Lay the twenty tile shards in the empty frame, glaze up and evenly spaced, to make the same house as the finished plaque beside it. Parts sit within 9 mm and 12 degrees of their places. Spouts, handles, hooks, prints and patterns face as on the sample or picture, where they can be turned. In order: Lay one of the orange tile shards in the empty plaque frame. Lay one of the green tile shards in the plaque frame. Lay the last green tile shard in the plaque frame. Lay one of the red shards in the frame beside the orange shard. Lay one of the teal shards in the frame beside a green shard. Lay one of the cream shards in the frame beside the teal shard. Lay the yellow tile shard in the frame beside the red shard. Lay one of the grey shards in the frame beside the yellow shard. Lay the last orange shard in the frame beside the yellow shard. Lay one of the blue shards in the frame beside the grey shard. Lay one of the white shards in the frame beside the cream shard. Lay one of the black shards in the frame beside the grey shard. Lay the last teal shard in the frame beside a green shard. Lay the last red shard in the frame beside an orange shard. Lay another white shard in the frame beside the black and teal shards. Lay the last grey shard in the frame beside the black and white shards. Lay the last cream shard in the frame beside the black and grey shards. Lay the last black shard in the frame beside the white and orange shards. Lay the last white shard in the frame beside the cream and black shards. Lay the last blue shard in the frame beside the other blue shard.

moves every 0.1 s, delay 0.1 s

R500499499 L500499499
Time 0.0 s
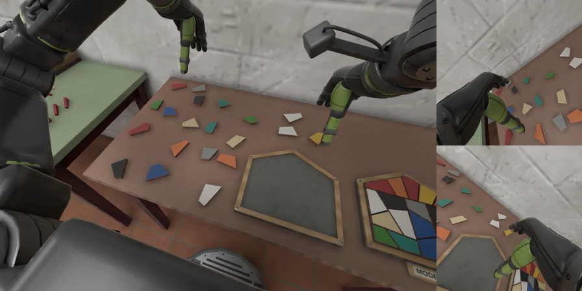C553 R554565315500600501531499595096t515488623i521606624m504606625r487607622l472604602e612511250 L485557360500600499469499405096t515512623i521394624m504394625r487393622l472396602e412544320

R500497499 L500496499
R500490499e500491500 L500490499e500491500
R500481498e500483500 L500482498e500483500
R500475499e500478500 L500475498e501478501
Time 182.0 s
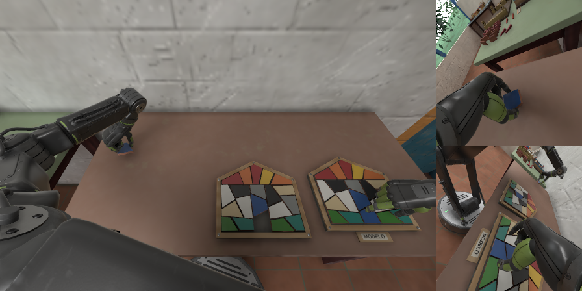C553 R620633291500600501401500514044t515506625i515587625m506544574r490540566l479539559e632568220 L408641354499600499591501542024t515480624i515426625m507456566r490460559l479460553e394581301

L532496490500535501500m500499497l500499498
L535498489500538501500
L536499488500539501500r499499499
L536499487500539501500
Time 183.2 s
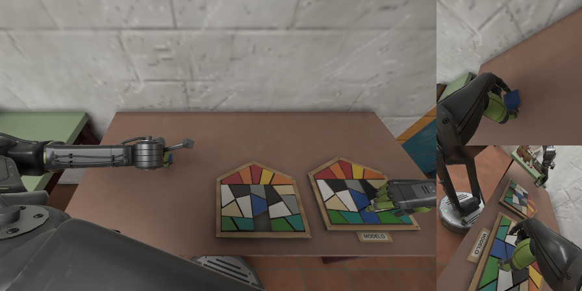C553 R620633291500600501401500514044t515506625i515587625m506544574r490540566l479539559e631568220 L454640338499600505527505404025t515480624i515426625m507455563r490458556l478459551e387576295

L534499481501540499500
L534499481501540499500
L534499480501539499500
L534499480501539499500e499494503
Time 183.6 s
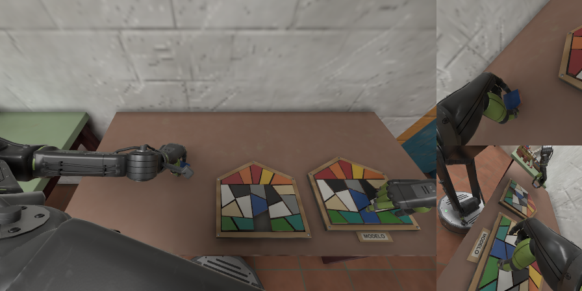C553 R620633291500600501401500514044t515506625i515587625m506544574r490540566l479539559e631568220 L471639329503600506461507408025t515480624i515426625m507455563r490458556l478459551e385574293

L534499480500540498500e503494507
L534499480500540498500e507497511
L534499479500539498500
L533499478500539499500
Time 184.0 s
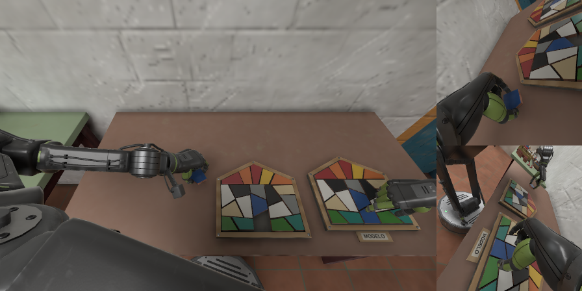C553 R620633291500600501401500514044t515506625i515587625m506544574r490540566l479539559e631568220 L484639321508600503420508440025t515480624i515426625m507455563r490458556l478459551e387573296

L534499478500540499500
L534499478500540498500
L534498477500540498500
L534498476500540499500
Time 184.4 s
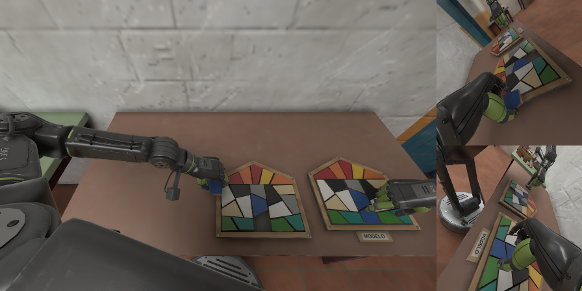C553 R620633291500600501401500514044t515506625i515587625m506544574r490540566l479539559e631568220 L499639311510599498401510495025t515480624i515426625m507455563r490458556l478459551e396572307

L534499475500540499500
L533499474499539499500
L533499473499540499500
L534498472499540499500
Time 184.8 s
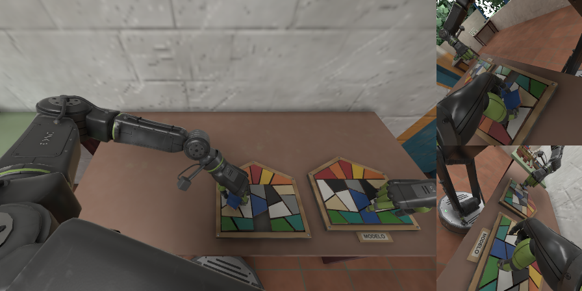C553 R620633291500600501401500514044t515506625i515587625m506544574r490540566l479539559e631568220 L514639300508599492415511552025t515480624i515426625m507455563r490458556l478459551e416572320

L534499471499540499500e568513513
L532501472499538499500e570510507
L527503476499533499500
L521504480499526500500
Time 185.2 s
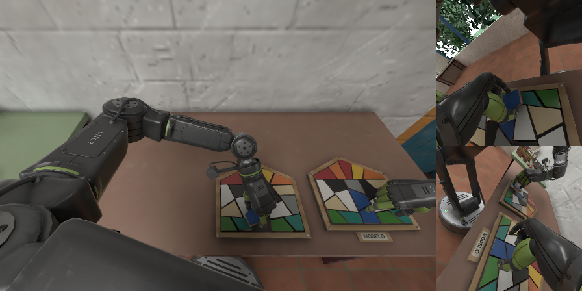C553 R620633291500600501401500514044t515506625i515587625m506544574r490540566l479539559e631568220 L529640286502599486463514592025t515480624i515426625m507455563r490458556l478459551e450579326

L513503486500517500500
L506502493500509499500
L501501497
hold
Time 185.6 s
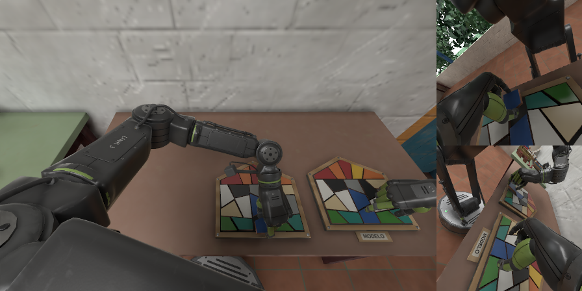C553 R620633291500600501401500514044t515506625i515587625m506544574r490540566l479539559e631568220 L533642283500599485479515597025t515480624i515426625m507455563r490458556l478459551e459581324

hold
L499499500501500500500
hold
hold
